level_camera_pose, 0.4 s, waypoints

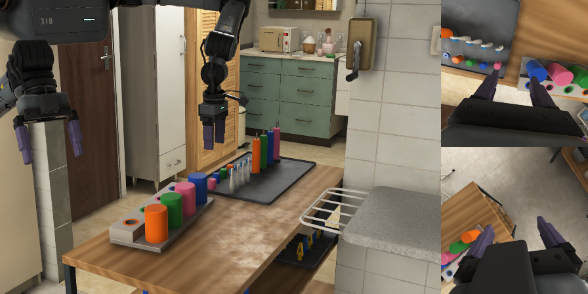R -338 325 1016, 25 89 -37, -80 -3 -60, 94. L -15 439 1497, 0 100 0, -41 0 -91, 66. Camera 619, 0 29 96, 100 -1 0
R416581504525589463420497440094 L496610624500600500459500409066

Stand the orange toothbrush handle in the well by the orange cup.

R415581504525589462420497440094 L518608655500600500455500411066
